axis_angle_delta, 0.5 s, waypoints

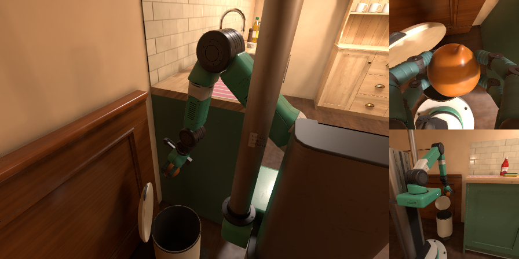R 139 480 657, 8 43 -90, 99 -12 3, 51, tips 19 -34 146, 18 33 147, -18 38 147, -18 -38 146. Camera -412 130 1266, 78 34 -53, 41 -91 2

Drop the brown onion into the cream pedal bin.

position: -6.0 -4.9 -18.0; rotation: -0.07 0.28 0.96 4.6; gripper: 3.6; thumb: 0.0 1.0 -0.2; index: 0.0 -1.8 -0.5; middle: 0.0 -1.6 -0.3; ring: 0.0 1.9 -0.3
